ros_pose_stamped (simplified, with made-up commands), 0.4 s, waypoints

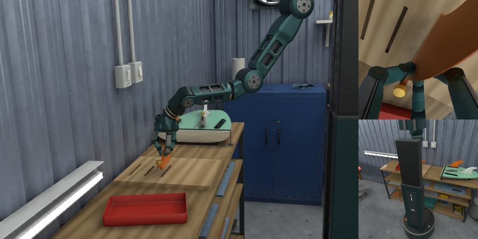R 583 209 106, 10 -1 -99, -99 5 -10, 1, tips 0 -13 152, 8 4 150, -4 3 151. Base. Camera 202 1680 587, 21 -95 -22, -98 -20 -4
pose: {position: {x: 0.5832, y: 0.2094, z: 0.1062}, orientation: {x: -0.687, y: 0.725, z: -0.038, w: 0.033}}
gripper: {position: 0.0012}
thumb: {thumb_x: 0.0000, thumb_y: -0.0129, thumb_z: 0.1520}
index: {index_x: 0.0076, index_y: 0.0044, index_z: 0.1503}
middle: {middle_x: -0.0044, middle_y: 0.0025, middle_z: 0.1510}
base: {forward: 0.0000, left: 0.0000, turn_left: 0.000}

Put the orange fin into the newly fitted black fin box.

pose: {position: {x: 0.5851, y: 0.1796, z: 0.1114}, orientation: {x: -0.512, y: 0.858, z: -0.025, w: 0.034}}
gripper: {position: 0.0000}
thumb: {thumb_x: 0.0000, thumb_y: 0.0022, thumb_z: 0.1442}
index: {index_x: -0.0072, index_y: -0.0045, index_z: 0.1404}
middle: {middle_x: 0.0086, middle_y: -0.0075, middle_z: 0.1411}
